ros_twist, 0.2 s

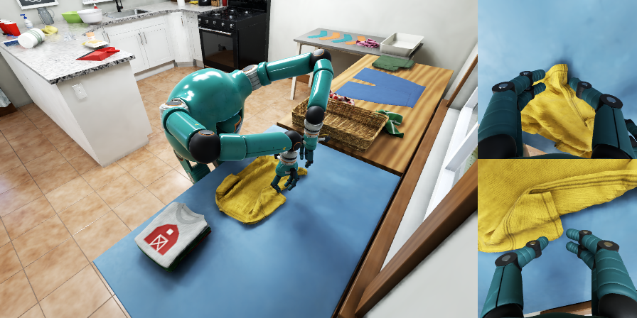R 509 -65 851, 0 -1 -100, 35 94 -1, 27, tips 0 -23 145, 12 21 146, -12 21 146. L 493 130 855, 1 0 -100, 69 -73 1, 36, tips 0 27 145, 12 -26 147, -12 -26 147. Base. Camera 822 -640 1574, -52 54 -66, 73 68 -3

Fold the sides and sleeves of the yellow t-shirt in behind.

right_twist: {linear: {x: 0.029, y: 0.012, z: -0.053}, angular: {x: 0.00, y: -0.01, z: -0.49}}
right_gripper: {position: 0.027}
right_thumb: {thumb_x: 0.000, thumb_y: 0.000, thumb_z: 0.000}
right_index: {index_x: 0.000, index_y: 0.000, index_z: 0.000}
right_middle: {middle_x: 0.000, middle_y: 0.000, middle_z: 0.000}
left_twist: {linear: {x: 0.018, y: -0.030, z: -0.045}, angular: {x: 0.00, y: 0.02, z: -0.13}}
left_gripper: {position: 0.037}
left_thumb: {thumb_x: 0.000, thumb_y: 0.000, thumb_z: 0.000}
left_index: {index_x: 0.000, index_y: 0.000, index_z: 0.000}
left_middle: {middle_x: 0.000, middle_y: 0.000, middle_z: 0.000}
cmd_vel: {linear: {x: 0.000, y: 0.000}, angular: {z: 0.00}}
